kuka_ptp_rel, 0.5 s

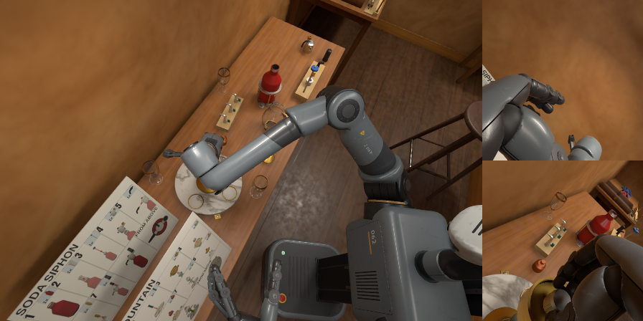R joints 126 53 -129 91 109 -94 142, 607 -292 256, 0 -1 -100, -18 -98 1, 27, tips 16 23 124, 25 66 125, 6 67 125, -14 43 56. L joints 31 49 7 130 -114 49 -77, 476 55 496, 20 -98 7, -98 -20 -2, 96, tips 17 13 122, 29 -106 123, 6 -107 125, -18 -107 121. Torso joints 606. Base. Camera 537 85 1012, -5 -44 -90, -99 -10 10

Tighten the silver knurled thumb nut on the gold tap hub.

R: PTP_REL {A1 -3.19, A2 25.87, A3 6.33, A4 23.69, A5 -31.90, A6 22.80, A7 -41.94}
R: GRIP(28.3)
R: SET_thumb({thumb_x 1.2, thumb_y 1.0, thumb_z 0.0})
R: SET_index({index_x 0.2, index_y 1.6, index_z 0.0})
R: SET_middle({middle_x 0.0, middle_y 2.1, middle_z 0.0})
R: SET_ring({ring_x -0.1, ring_y -1.0, ring_z 5.2})
L: PTP_REL {A1 -0.28, A2 -0.04, A3 0.03, A4 0.06, A5 0.03, A6 -0.15, A7 -0.16}
SET_torso({t1 1.1})
